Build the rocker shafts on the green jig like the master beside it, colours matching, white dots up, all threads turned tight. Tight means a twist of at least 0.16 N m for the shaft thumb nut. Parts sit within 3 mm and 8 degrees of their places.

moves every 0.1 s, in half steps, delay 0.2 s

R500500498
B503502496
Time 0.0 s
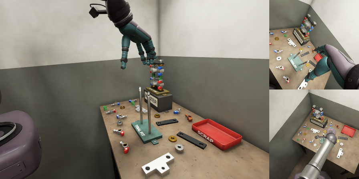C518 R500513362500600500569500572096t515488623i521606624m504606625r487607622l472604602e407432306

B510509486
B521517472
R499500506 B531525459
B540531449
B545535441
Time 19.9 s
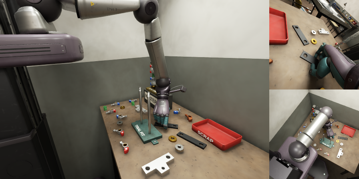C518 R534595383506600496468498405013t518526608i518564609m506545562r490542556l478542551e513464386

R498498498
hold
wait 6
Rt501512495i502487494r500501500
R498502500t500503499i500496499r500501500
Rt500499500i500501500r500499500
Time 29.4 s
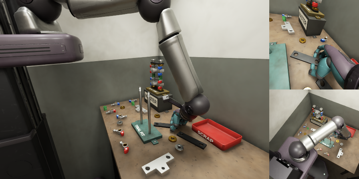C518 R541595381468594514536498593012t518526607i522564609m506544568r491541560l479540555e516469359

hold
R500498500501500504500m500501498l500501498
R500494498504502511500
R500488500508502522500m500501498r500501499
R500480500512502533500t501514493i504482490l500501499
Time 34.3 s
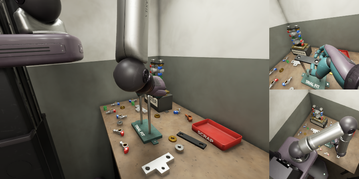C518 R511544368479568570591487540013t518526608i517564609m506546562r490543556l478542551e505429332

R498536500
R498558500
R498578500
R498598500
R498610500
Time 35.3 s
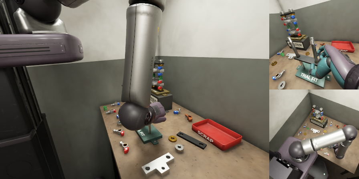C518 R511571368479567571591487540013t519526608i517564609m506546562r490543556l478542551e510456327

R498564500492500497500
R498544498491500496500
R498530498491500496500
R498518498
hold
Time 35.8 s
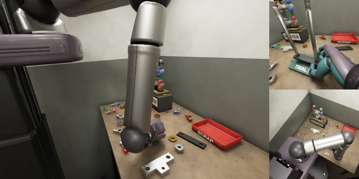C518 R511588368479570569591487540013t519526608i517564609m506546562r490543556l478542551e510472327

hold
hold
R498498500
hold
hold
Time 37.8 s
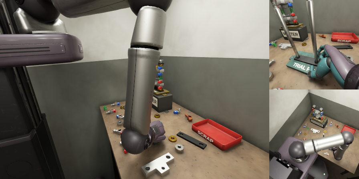C518 R511590368480572567591487540027t518518607i516575609m506545565r490541557l478541552e510473327

Rt495494500m500499505r500500502l500500502
Rr500500502
Rt494496499
R494494499498500502500m500500501l501500501
R496476497495502507500
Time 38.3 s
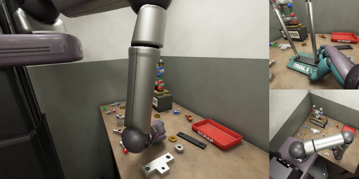C518 R511590368480572567591488540033t517512609i516577608m506543573r490540566l478540558e510473328

R505446485490508510500t495497499l500500501
R517412471486518512500t500503499l500499501
R529388452482528509500t504506499
R535372443481536505500t504506499
R538366438480540500500
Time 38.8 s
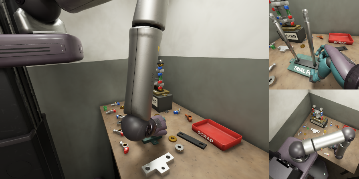C518 R513581365479574564593496535034t512511608i516577608m506544574r490540566l478539559e511463329

R539360440480542496500
R544360461480542496500
R546362492480544498500
R544376536482542499500
R537396578484536499500
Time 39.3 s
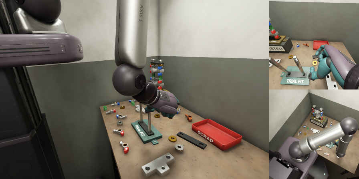C518 R522555354497583556600498508030t516516607i516577608m506544574r490540566l479539559e506431331

R527424609488528500500
R521448630490522500500
R516470639492518501500
R511486642494516501500e485478642
R507504640493516503500e488498646
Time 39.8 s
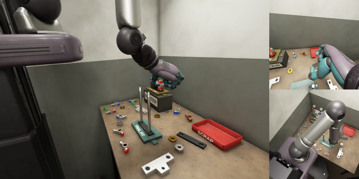C518 R530537371508588547599498486030t516516607i516577608m506544574r490540566l479539559e498408350

R504522635493518503500
R498550624491520503500
R491580606491522503500
R484610580489522502500
R478632553489522502500
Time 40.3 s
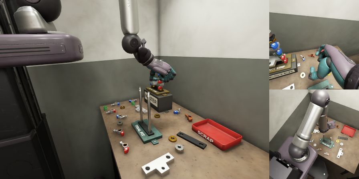C518 R532541398512590541597499475030t516516607i516577608m506544574r490540566l479539559e496408379

R476646530489522502500
R475652516491522503500
R476646508493518503500
R479632504494514501500
R486606501496510501500
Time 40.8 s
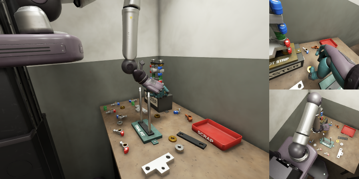C518 R528568408515593533592499461030t516516607i516577608m506544574r490540566l479539559e500432402

R490580500
R494550499498504500500
R496526497
hold
hold
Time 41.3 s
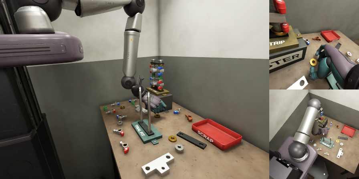C518 R526587408517594530590498456030t516516607i516577608m506544574r490540566l479539559e502453408

hold
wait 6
R505510493
R508520489
R510534488
R510538490502500500500
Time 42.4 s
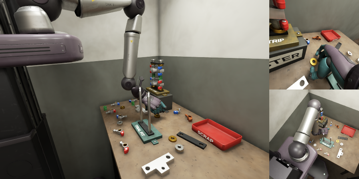C518 R526588408517594529590498456030t516516607i516577608m506544574r490540566l479539559e502455408

R507536493
R505528495
R501518496
R500508498500500500500
hold
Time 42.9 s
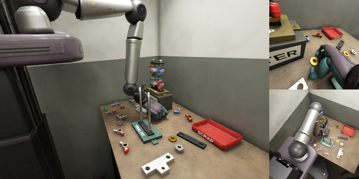C518 R528595406517594530590498456030t516516607i516577608m506544574r490540566l479539559e503461406

hold
Rt500505500i500494500
Rt501512499i501488500
R500502498i501488500
R498500498t501511500
R499498496t499502501i500500499
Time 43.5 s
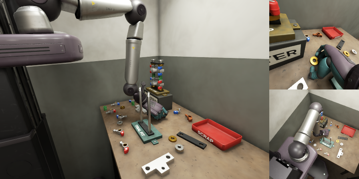C518 R528595406516594530590499456024t517519607i517572608m506544574r490540566l479539559e504462406

Rt499499499i501497498m500500499r500500499
R500500498t498501498i501493497m500500497r500500497l501500497
Rt499503498i501492497
Ri501495498m500500497r500500497
Rt500505498i501493498m500500497r500500497l501501497
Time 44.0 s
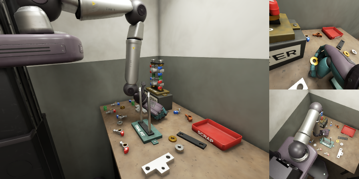C518 R528596406516594530590499455018t517522606i517567607m506544573r490540565l479539559e504462406

Rt500502499i501495499m500500497r500500497
R500502498m500500497r500500497
Rt499501499m500500497r500501497l500501498
Rm500500497
Rt499502499i501494498
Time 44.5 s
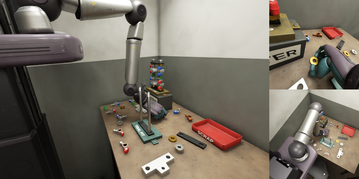C518 R528596406517594530590498456017t518524606i517567608m506544567r490540560l479540554e504462406

Rt499503499i501493498m500501498r499501498l499501499
Rt499504498i501492497m500501498
Rl500501499
Rt499505498i501491496r500501499l500500499
Rt499506498i501490496m500500499r500501499
Ri502490496
R498496498r500501499
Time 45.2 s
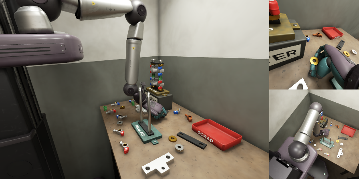C518 R528596406517594530590498456017t518524606i517567608m506545564r490542557l478542552e504462406

R498482498
R496462497
R497428495500506500500t499503498i501493497
R495398493500510500500t499501498i500495498
R494370489500516500500i501494498m500500501r500500501
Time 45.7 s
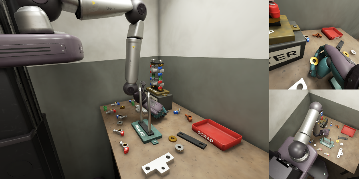C518 R528593406516594530590498456017t518524607i518567608m506545563r490543556l478542551e504460406

R493352484500520500500t499502498
R486342477500522500500t499504498i501493497r499500500
R475342469500524500500t500505498i501492497m500500499r500500499
R458350454500522500500
R438364438500522500500t500506497i502490496
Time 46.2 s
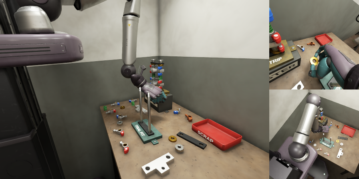C518 R527569404520594528584498446018t517523607i518567608m506545564r490543557l478542551e500435405

R419384420500520500500
R406406410500518500500
R407432408500514500500
R414456415500512500500
R436486436
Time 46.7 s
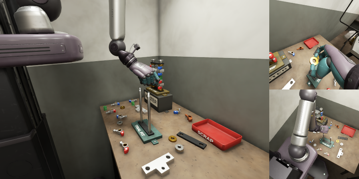C518 R515542392524594525576498435017t518524607i518567608m506545563r490543556l478541551e488409398

R459508458502506500500
R480516476
hold
R495504495500500500500t499504498i501491496
Rt499502498i501494497
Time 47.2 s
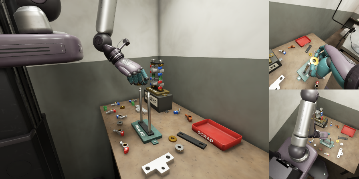C518 R503539380525594524572499430017t518524607i518567608m506545563r490543556l478541551e490408394

Rt499501499i501495498m500500501
Rr500500501l501500501
Rm500500502
hold
hold
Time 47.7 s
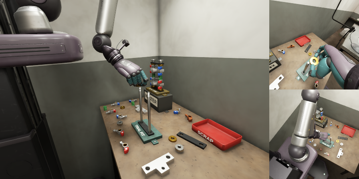C518 R503540379525594524572499430017t518523607i518567608m506545563r490543556l478541551e490409395

R504502511500500502500
R508504522499500506500
R509510528
R506514521497500506500
R504520513
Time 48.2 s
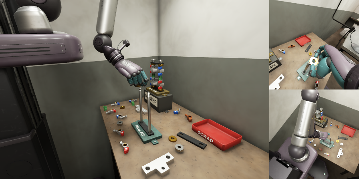C518 R503540381524594523572499430017t517523607i518567608m506545565r490543557l478541552e490408395

R501526506
R498528500
R498532498
R498542498
R498556498
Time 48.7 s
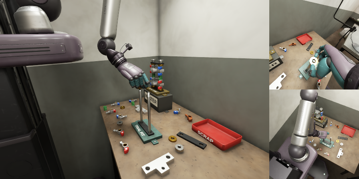C518 R504544384522595522572500430017t517523607i518567608m506545565r490543557l478541552e490412398

R498576498
R498592500i500495498r500500501
R498604500
R498610500
R498612498t500502498i501494498
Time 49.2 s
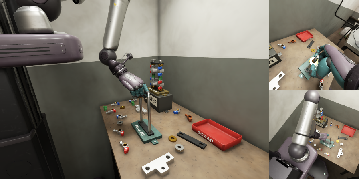C518 R504556384522595522572500430017t517523607i518567608m506545565r490543557l478541552e498426402

R498610498t500503498m500500499r500500499
R498602498t500504498i501493497r500500498l500500499
R498592498t500505498i501492497
R498574498i502491496m500500499
R498556498
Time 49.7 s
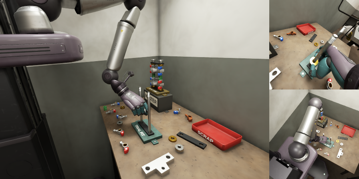C518 R504578384522595522572500430017t517524607i517567608m506545564r490543557l478541552e503451405

R498534498t500504498i501492497
Rt500501498i500495498
hold
Rt499502499i501493497
Rt499503499
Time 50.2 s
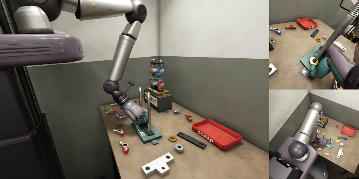C518 R504589384522595522572500430017t518524606i517567609m506545563r490543556l478541551e504462406

Rt499504499i501492497
R498498498t500505499i502491497
Ri502491496
hold
R500500498i501491496
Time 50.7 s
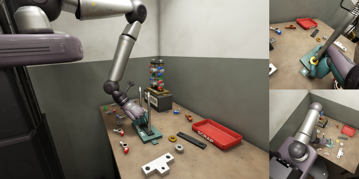C518 R504589384522595522572500430017t518524606i517567608m506545563r490543556l478541551e504462406

R498498498
hold
hold
R498500498
hold
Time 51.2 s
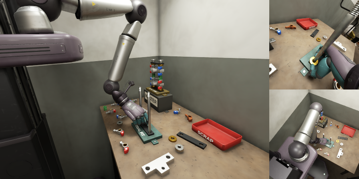C518 R504589384522595522572500430017t518524607i517567608m506545563r490543556l478541551e504462406

Rt500502499i501496499
R498502500t500499500i500501500
Rt500497500i500502500
R500502500t499495500i499504500
Rt497491501i499510499m500499503r500499502l500499501
Rt498494500m500499507r500497503l500499503
